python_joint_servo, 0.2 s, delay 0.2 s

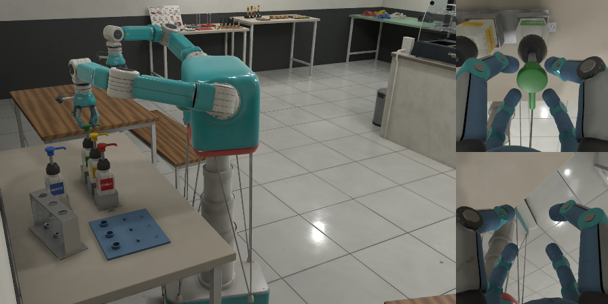R joints 84 94 -69 108 -72 95 13, 399 -423 297, -1 0 -100, -93 -36 1, 49, tips 0 -31 123, 31 0 123, 0 31 123, -31 0 123. L joints 102 16 -80 60 -78 88 35, 506 -23 235, 0 0 -100, 88 -47 0, 39, tips 0 26 122, 26 0 123, 0 -26 123, -26 0 122. Torso joints 442. Base. Camera 302 1678 825, -18 -90 -39, -98 19 2
right.servo_j([1.463, 1.638, -1.200, 1.888, -1.265, 1.651, 0.230])
right.gripper.move(0.049)
right.move_thumb(0.000, -0.031, 0.123)
right.move_index(0.031, 0.000, 0.123)
right.move_middle(0.000, 0.031, 0.123)
right.move_ring(-0.031, 0.000, 0.123)
left.servo_j([1.785, 0.280, -1.402, 1.040, -1.356, 1.542, 0.615])
left.gripper.move(0.039)
left.move_thumb(0.000, 0.026, 0.122)
left.move_index(0.026, 0.000, 0.123)
left.move_middle(0.000, -0.026, 0.123)
left.move_ring(-0.026, 0.000, 0.122)
torso.move(0.442)
base.move(0.000, 0.000, 0.000)

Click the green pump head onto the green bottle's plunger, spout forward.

left.servo_j([1.869, 0.303, -1.356, 1.048, -1.304, 1.621, 0.637])
left.gripper.move(0.046)
left.move_thumb(0.000, 0.030, 0.123)
left.move_index(0.029, 0.000, 0.123)
left.move_middle(0.000, -0.030, 0.123)
left.move_ring(-0.029, 0.000, 0.123)
